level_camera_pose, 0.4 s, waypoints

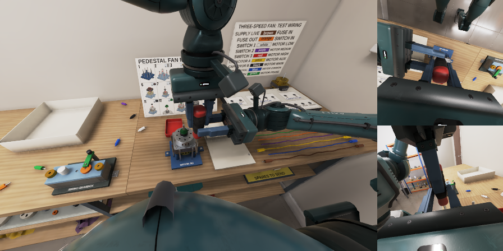R 31 229 226, -99 0 -17, -16 0 99, 32. L 23 209 226, 1 100 -1, -98 1 -20, 29. Base. Head -10 45. Camera 472, 0 71 71, 100 0 0
R508557307401500483484500599032 L506552306501600499402501480029 B500500500 E500500

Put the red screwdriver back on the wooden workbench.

R508557307401500484484500599000 L506552306501600499402501480046
